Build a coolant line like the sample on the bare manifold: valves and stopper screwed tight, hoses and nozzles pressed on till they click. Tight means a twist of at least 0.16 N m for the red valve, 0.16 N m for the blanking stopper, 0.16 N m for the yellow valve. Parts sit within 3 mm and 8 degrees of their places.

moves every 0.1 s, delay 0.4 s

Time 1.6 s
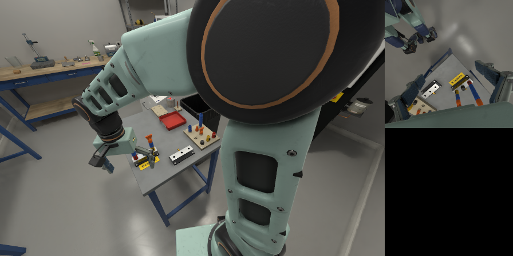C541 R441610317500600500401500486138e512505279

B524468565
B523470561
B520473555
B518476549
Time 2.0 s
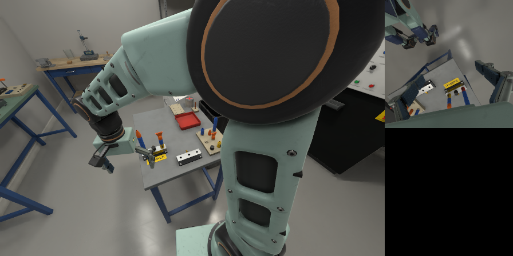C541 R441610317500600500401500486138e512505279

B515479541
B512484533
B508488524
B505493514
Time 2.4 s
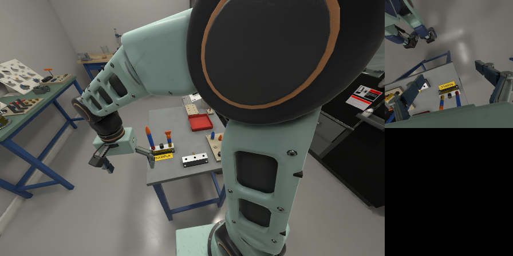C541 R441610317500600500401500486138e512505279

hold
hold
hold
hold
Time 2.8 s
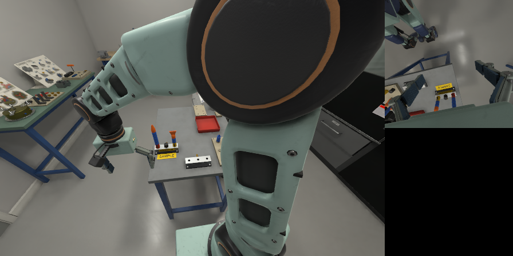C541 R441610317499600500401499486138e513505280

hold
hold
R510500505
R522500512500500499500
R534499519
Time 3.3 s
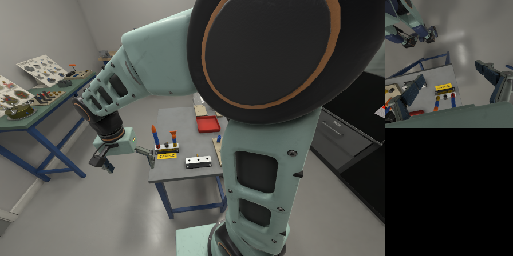C541 R441610317499600500401499486138e513505280

R541499522
R544499523
R545500524
R544500524
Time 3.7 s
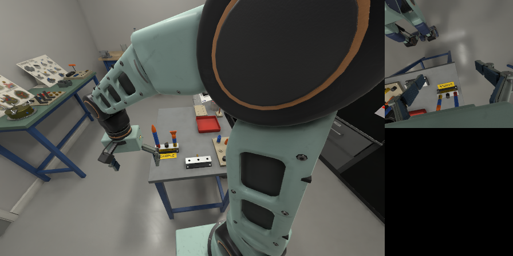C541 R448610320500600500401500486138e514504278

R544500524
R544499524
R544499523
R544499523
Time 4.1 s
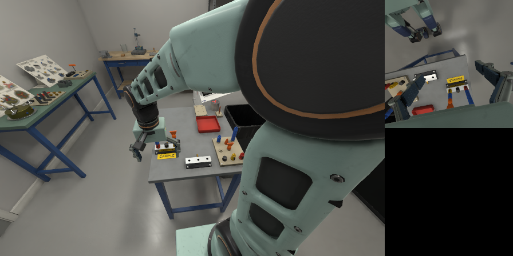C541 R467610331499600500401499486138e521503274

R544500524
R544500524
R544500524
R545499524
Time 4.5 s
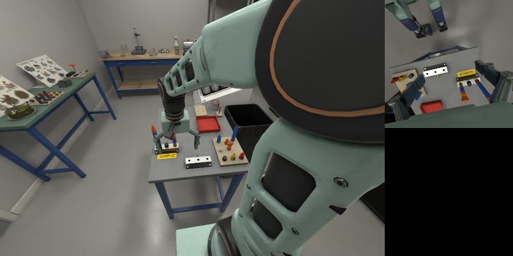C541 R486610341499600500401499486138e524502272

R544499524
R541500522
R537500520
R526500515
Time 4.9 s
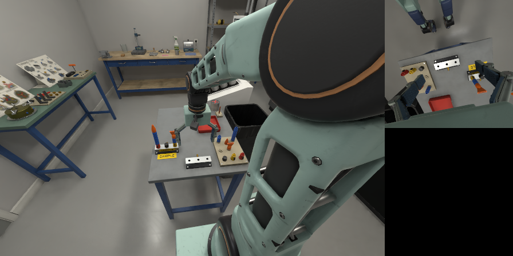C541 R507610354499600500401499486138e526503276

R515500508
R506499504
R502500501
hold
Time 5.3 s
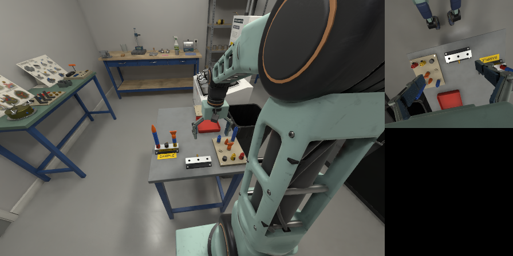C541 R522609361499600500401499486138e528504281

R500500500
hold
hold
hold
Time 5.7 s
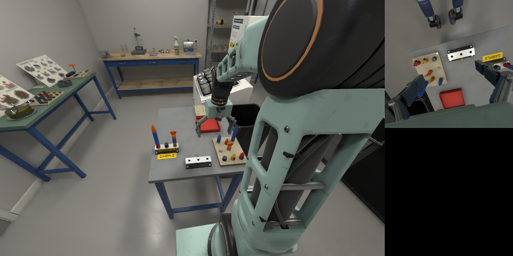C541 R524609363500600500401500486138e528504283

R505508500500480500460
R510516501500460500460
R513521502499450500460
R514521502499445500460
R514522501500442500460
R514522501500442500460
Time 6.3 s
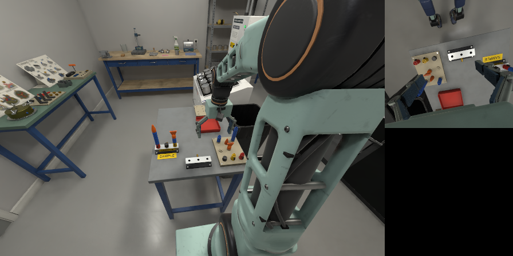C541 R525610363500600500403500475137e529504283

R513522501500442500460
R513523501500442500463
R514523501500442500500
R514522502500443500500
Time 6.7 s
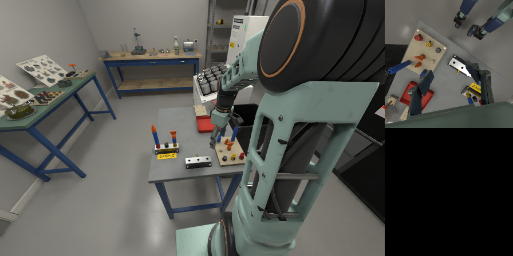C541 R532621364500600500462500408080e532506290

R514523501500442500500
R514522501500443501500
R512520501500451500500
R509517501501460500500
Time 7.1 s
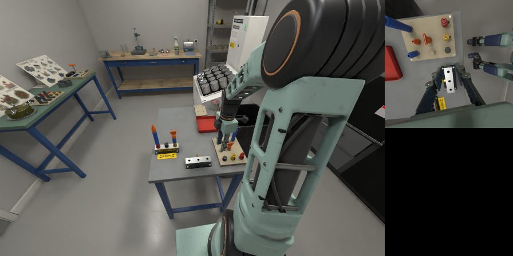C541 R538631365500600500546500411036e537508296

R508517500500464500500e525509507
R508518501500470500500e536512507
R506521501500479500500e537515508
R502516501501487500500e525512506
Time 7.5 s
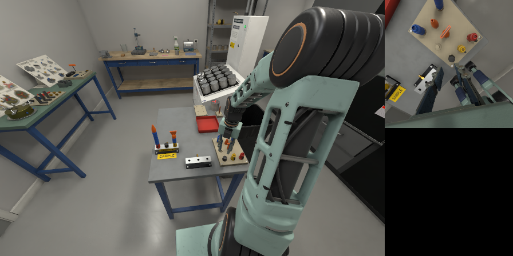C541 R543641365500600500595500469036e543512301

R500509501501494501500e513506503
Re506502501
R501501500500500500500
hold
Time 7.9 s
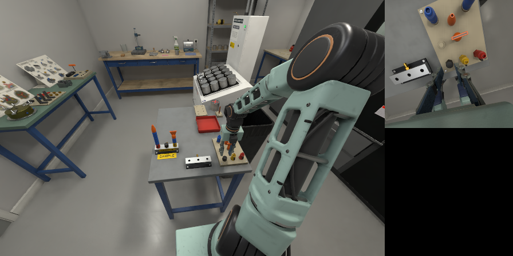C541 R546649365500600499600500509036e557517304

hold
R501510499e510507504
R502520499e517513509
R502522499e517515511
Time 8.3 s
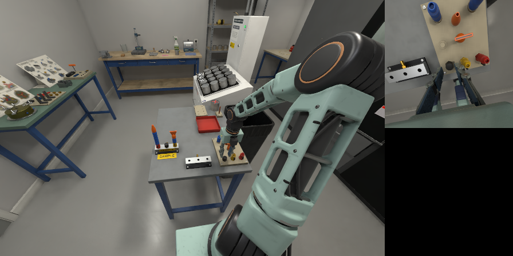C541 R546650366500600500599500512036e559518305

R500518500e513513509
R499510500e507507505
R500503500
hold
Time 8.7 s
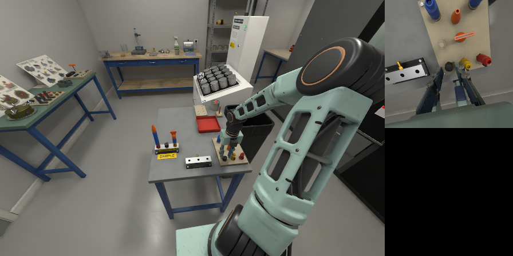C541 R547654365500600500599500512036e562521307

R500500500500499500464
R500500500
R500500500500500500500
hold
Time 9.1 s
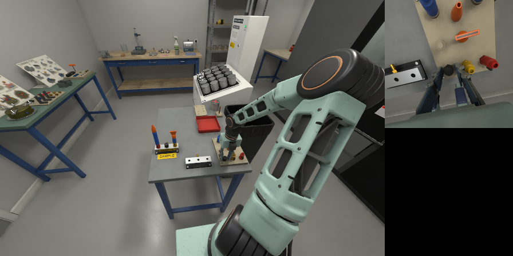C541 R547659365500600500599500512036e566524309

hold
hold
hold
hold
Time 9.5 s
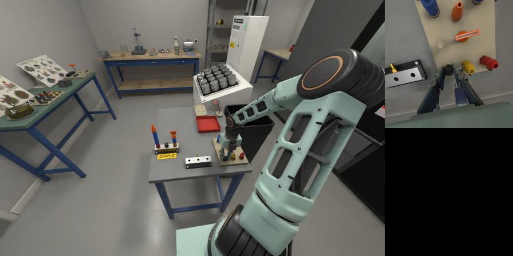C541 R547659365500600500599500513024e566524309

R499488500e505497491
R495476500e504492484
R483472499e494489487
R468477499
R459486499
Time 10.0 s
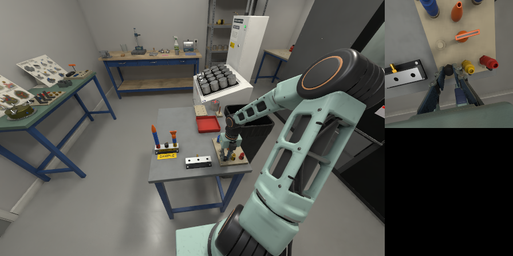C541 R547659365500600500599500513024e567524308

R456492498
R455495498500501500500
R454496498
R454499498
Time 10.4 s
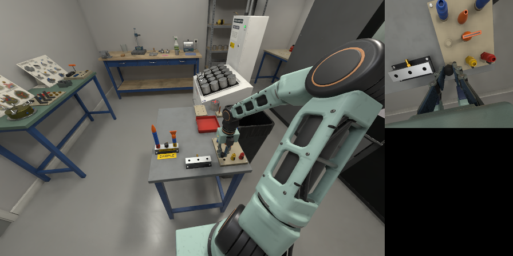C541 R537648365500600500599500512024e561519305

R458502499
R472508499
R488513500
R497510500
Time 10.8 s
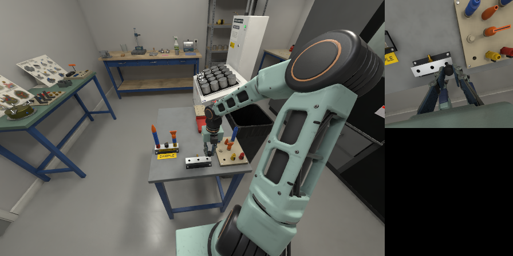C541 R520646364501600500599499512024e554518308

R499505500
hold
hold
hold
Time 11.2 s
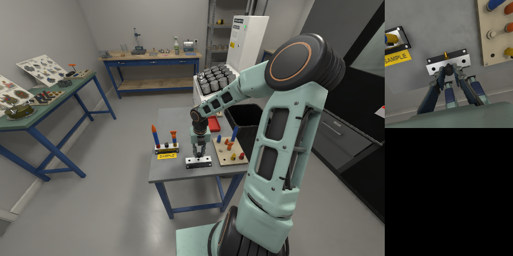C541 R508649363501600500599499512024e549520313

R500505499
R499510498
R499511499
R500508500
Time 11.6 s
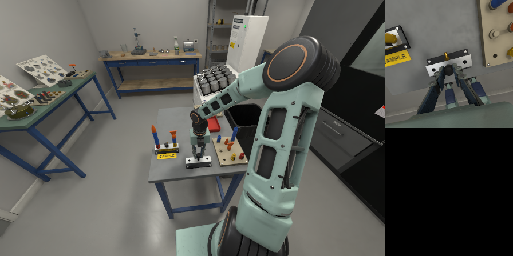C541 R507650363500600500599500512024e549521314

R500504500
hold
hold
R500501500500520501500
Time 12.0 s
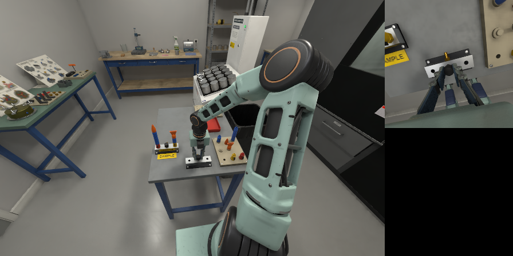C541 R507654363501600500599499512024e548522316

R500501500500540501500
R500501500500552500500
R501501500500556500500
R501501500500557500500
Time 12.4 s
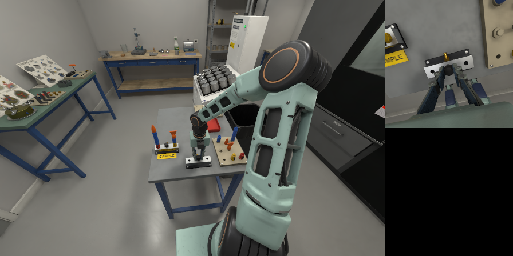C541 R507655363500600500600500508024e548522317

R501501500500557500500
R501501500500557500500
R501501500500557500500
R501501500500558500500
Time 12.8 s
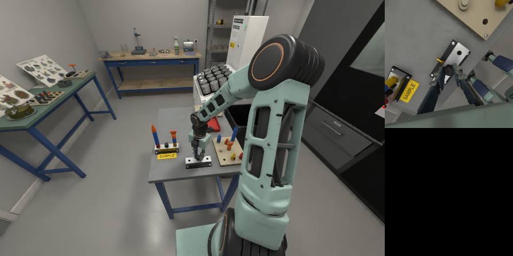C541 R507654363500600500576500435024e541519315

R501501499500558500500
R501501499500557500500
R501501499500558499500
R501501499500558499500
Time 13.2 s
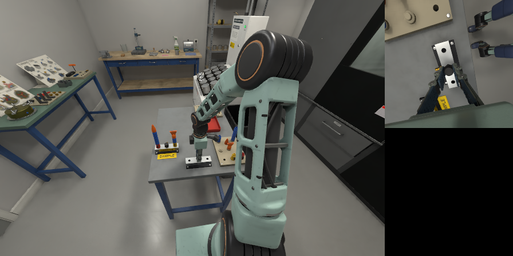C541 R507655363500600500500500400024e533517313

R502501499500557499500
R502501499500557499500
R502501499500558499500
R502501499500558499500
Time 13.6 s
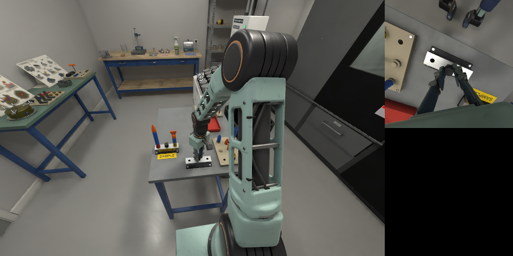C541 R507655363500600500423500436024e526516311

R502501499500557499500
R502501499500558499500
R502501499500558499500
R502501499500557499500
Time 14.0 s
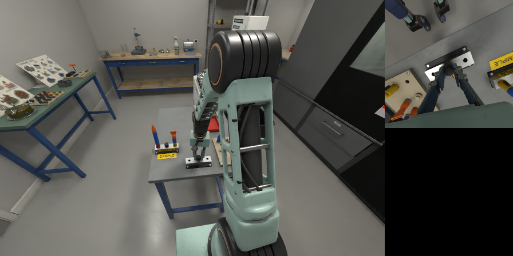C541 R507655363499600500401499516024e519516310

R502501499500557499500
R502501499500558499500
R502501499500557499500
R502501499500557499500
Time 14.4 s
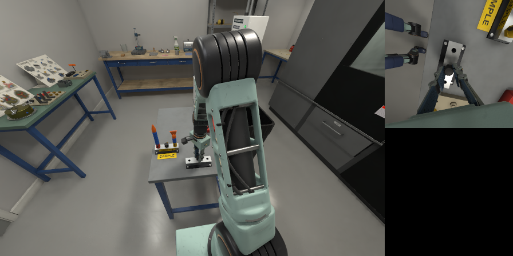C541 R507655363499600501449499586024e512516308

R502501499500557499500
R503501499500557499500
R503501499500556499500
R503501499500549499500
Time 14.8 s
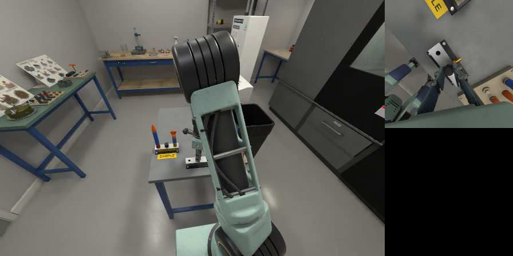C541 R507655363499600501533500594024e504517307

R503501499500539499500
R503501499500523499500
hold
hold
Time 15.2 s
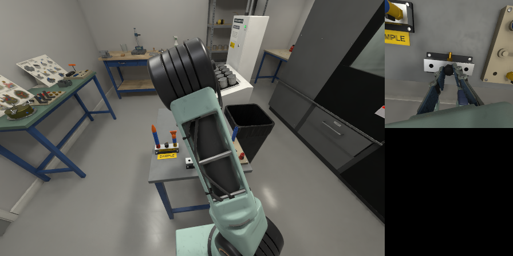C541 R507655363499600501592500539024e496520305

R503501499499499499516
hold
R502501499
hold
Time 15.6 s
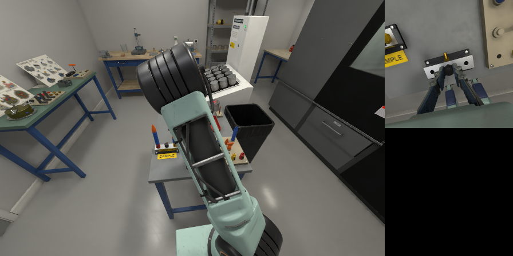C541 R507655363499600501599500511024e492521304

R499500500500497500500
R500500500500484500500
R500500500500468500500
R500500500500455500500
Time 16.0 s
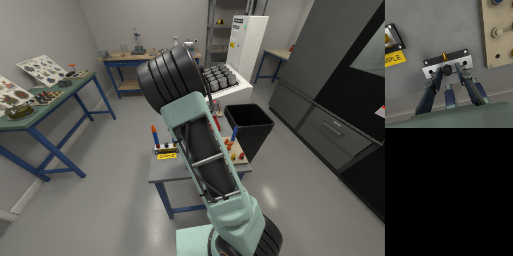C541 R507655363500600500599500511040e491522305

R500500500500448500500
R500500500499444501500
R500500500499444501500
R500500500500445500500
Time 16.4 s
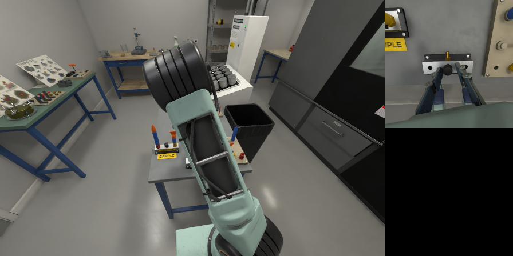C541 R507655363500600500590500543040e494521305

R499499500500444500500
R499500500499445500500
R500500500499444500500
R500500500500445501500
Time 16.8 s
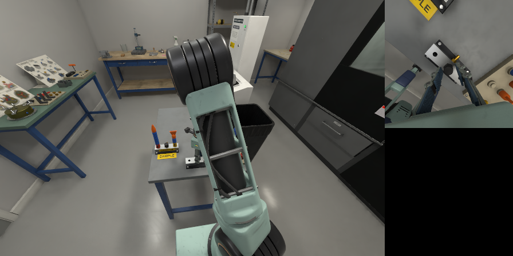C541 R507655363500600500529500596040e502518307

R500500500500445501500
R500500500500444500500
R500500500499444500500
R500500500499444500500
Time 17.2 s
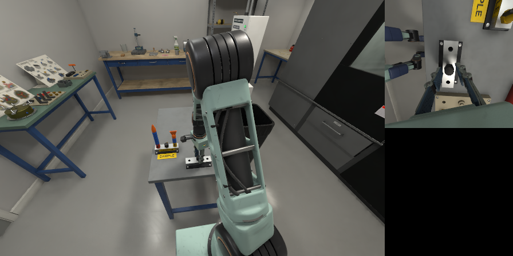C541 R507655363501600500448500585040e509517308

R500500500500445500500
R500500500500444500500
R500500500499444500500
R500500500499445500500
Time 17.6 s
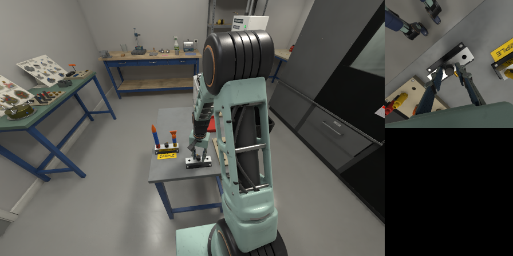C541 R507655363500600500402500518040e516516310

R500500500500445501500
R499500500500444501500
R500500500500444500500
R500500500500445500500
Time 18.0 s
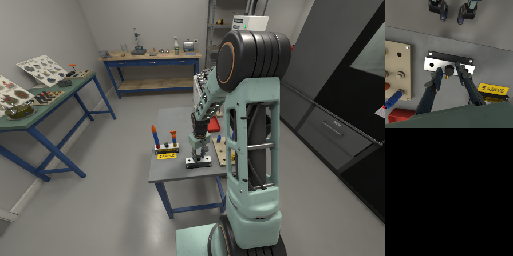C541 R507655363501600500421501438040e523516311

R500500500500445500500
R500500500500444500500
R500500500500444500500
R500500500500444500500
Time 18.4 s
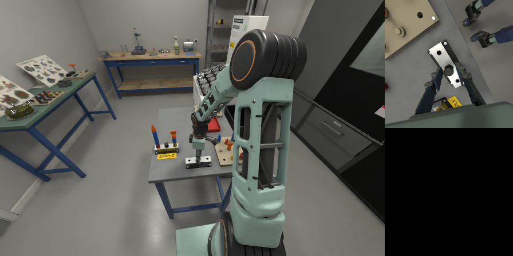C541 R507655363500600500494500400040e530517312

R500500500500445500500
R499500500500446500500
R500500500500451500500
R500500500500463500500
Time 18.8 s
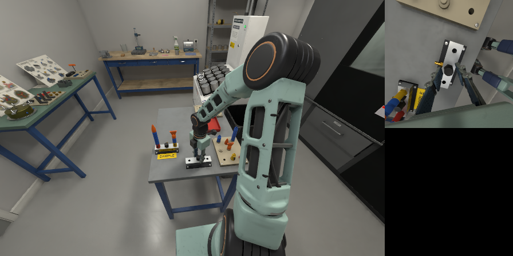C541 R507655363500600500570500429040e538519314

R500500500500478500460
R500500500500490500500
hold
hold
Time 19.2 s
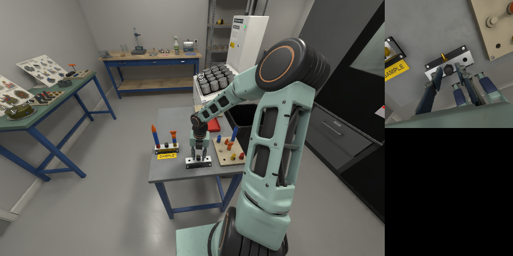C541 R507655363500600500600500498040e546521316

hold
hold
R500500500500504500500
R500500500500520500500
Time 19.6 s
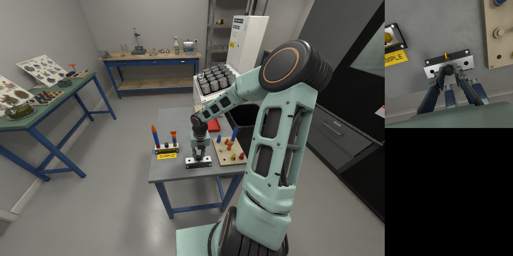C541 R507655363500600500599500512024e548522316

R500501500500538500500
R500501500500550500500
R500501500500556500500
R500501500500557500500
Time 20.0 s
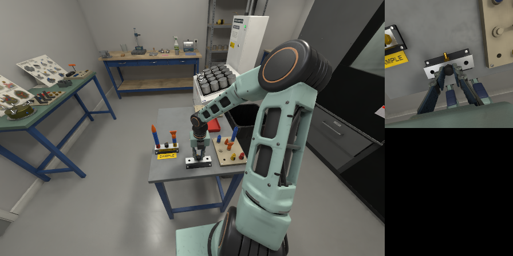C541 R507655363500600500600500506024e548522316

R500501500500558500500
R500501500500558500500
R500501500500558500500
R500501500500557500500
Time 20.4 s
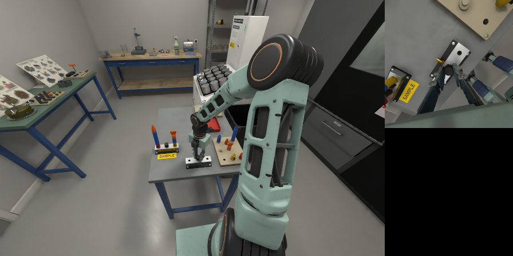C541 R507655363500600500569500427024e538519314

R500501500500557500500
R500501500500558500500
R500501500500557500500
R500501500500557500500
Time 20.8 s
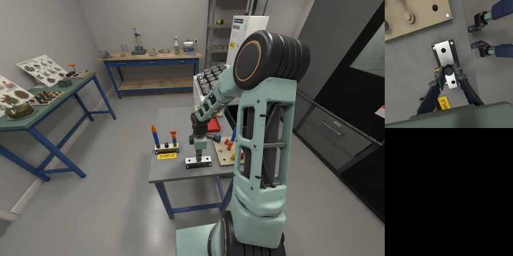C541 R507655363500600500490500401024e531517313

R500501500500558500500
R500501500500557499500
R500501500500557499500
R500501500501557499500
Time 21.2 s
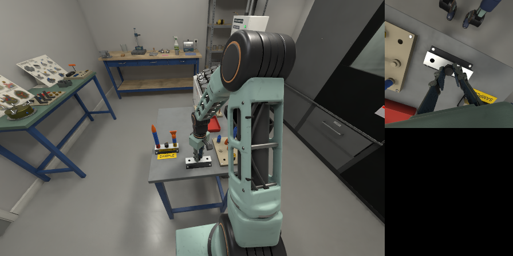C541 R507655363500600500423500436024e525516312

R500501500501558499500
R500501500500558499500
R500501500500558499500
R500501500500557499500
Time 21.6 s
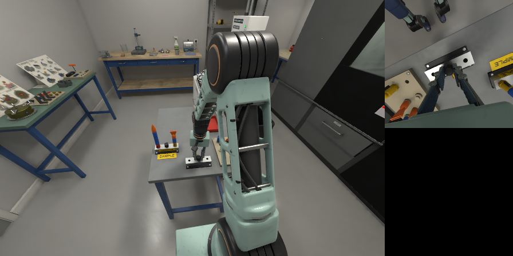C541 R507655363499600500404499527024e516516310

R500501500500557499500
R500501500500557499500
R500501500500558499500e483504498
R500501500500558499500
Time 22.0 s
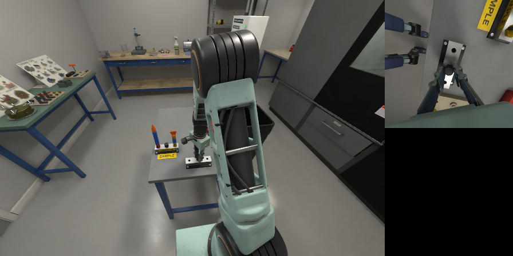C541 R507655363499600500449499586024e511517309

R500501500500558499500
R500501500500558499500
R500501500500555499500
R500501500500549499500
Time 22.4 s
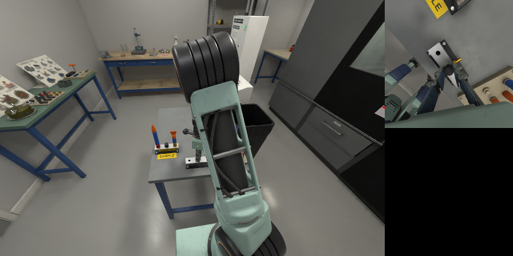C541 R507655363499600501543500591024e502518307

R500501500500539499500
R500501500499522499500
R500501500499507500500
R500501500500501500500
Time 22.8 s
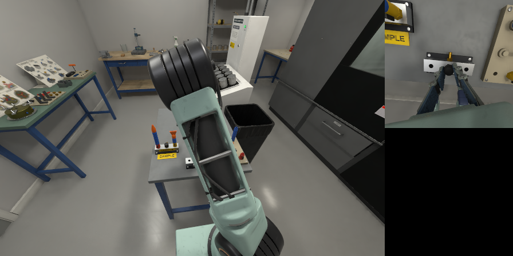C541 R507655363500600501592500539024e496520306

hold
hold
R500501500500500500516
hold
